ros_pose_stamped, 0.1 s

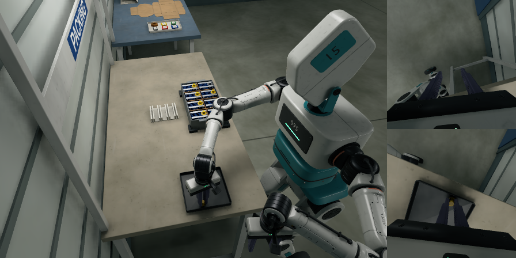R 526 39 31, 0 0 -100, 99 15 0, 14. L 412 318 145, 0 0 -100, 97 -25 0, 60. Base. Camera 714 596 1038, -19 -69 -70, -96 28 -1
right_pose: {position: {x: 0.5256, y: 0.0394, z: 0.0315}, orientation: {x: -0.650, y: -0.760, z: 0.001, w: 0.001}}
right_gripper: {position: 0.0145}
left_pose: {position: {x: 0.4120, y: 0.3179, z: 0.1448}, orientation: {x: -0.792, y: -0.611, z: 0.000, w: 0.001}}
left_gripper: {position: 0.0597}
base: {forward: 0.0000, left: 0.0000, turn_left: 0.000}

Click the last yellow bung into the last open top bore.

right_pose: {position: {x: 0.5240, y: 0.0356, z: 0.0672}, orientation: {x: -0.650, y: -0.760, z: 0.000, w: 0.001}}
right_gripper: {position: 0.0005}
left_pose: {position: {x: 0.4119, y: 0.3177, z: 0.1451}, orientation: {x: -0.792, y: -0.611, z: -0.001, w: 0.000}}
base: {forward: -0.0001, left: 0.0000, turn_left: 0.000}
